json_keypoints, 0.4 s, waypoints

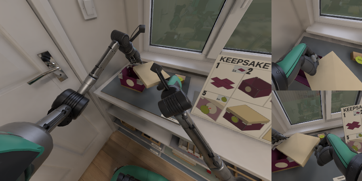R 524 20 155, 55 50 -67, 75 -64 14, 0, tips 21 44 80, 17 49 125, 6 43 74, -10 40 66, -22 39 59. L 677 154 159, 7 -50 -87, -89 -42 17, 0, tips 21 -44 80, 17 -48 124, 6 -43 75, -10 -40 66, -22 -39 60. Base. Camera 178 26 457, 65 24 -72, 28 -96 -6
{"right": {"points": [457.9, -39.4, 235.5, 516.6, 26.8, 153.9, 531.7, 14.0, 156.8], "thumb": [21.3, 44.1, 80.4], "index": [17.0, 48.9, 124.9], "middle": [6.2, 43.4, 74.5], "ring": [-10.0, 39.9, 65.9], "little": [-22.1, 38.6, 59.5]}, "left": {"points": [669.5, 213.0, 263.3, 668.5, 149.4, 161.1, 686.3, 157.7, 157.7], "thumb": [21.2, -43.9, 80.3], "index": [17.2, -47.6, 124.4], "middle": [5.8, -43.4, 74.6], "ring": [-10.2, -40.0, 66.0], "little": [-22.2, -38.6, 59.8]}, "base": [0.0, 0.0, 0.000]}

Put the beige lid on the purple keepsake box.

{"right": {"points": [509.6, -33.1, 235.0, 550.8, 45.8, 153.9, 568.5, 36.9, 156.7], "thumb": [21.2, 44.2, 80.4], "index": [15.9, 54.5, 126.1], "middle": [6.3, 43.7, 74.8], "ring": [-10.0, 39.9, 65.8], "little": [-21.7, 38.7, 60.2]}, "left": {"points": [652.5, 260.6, 263.4, 665.0, 198.3, 161.1, 680.5, 210.4, 157.6], "thumb": [21.9, -44.1, 80.6], "index": [20.0, -33.3, 118.8], "middle": [5.7, -43.2, 74.7], "ring": [-10.2, -40.0, 66.6], "little": [-21.8, -38.6, 60.1]}, "base": [-0.1, 0.1, -0.001]}
